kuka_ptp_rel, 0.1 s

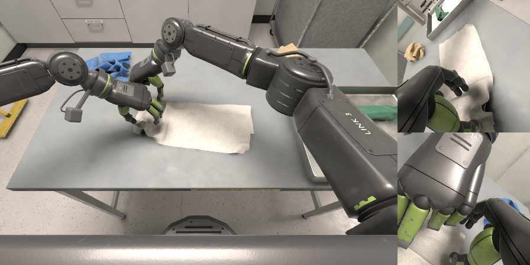R joints 78 -3 -82 53 103 -60 -42, 508 161 871, -6 3 -100, -1 100 3, 50, tips 15 14 124, 23 79 125, 6 79 125, -10 40 66, -22 39 59. L joints 82 60 -93 110 107 -49 -47, 421 160 870, 7 -3 -100, -7 100 -4, 50, tips 15 -14 124, 24 -79 125, 6 -79 125, -10 -40 66, -22 -39 60. Torso joints 375. Base. Head 0 58. Camera 92 3 1329, 53 0 -85, 0 -100 0

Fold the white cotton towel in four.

R: PTP_REL {A1 0.00, A2 0.17, A3 0.03, A4 0.19, A5 -0.01, A6 -0.03, A7 0.03}
R: GRIP(50.4)
L: GRIP(50.1)
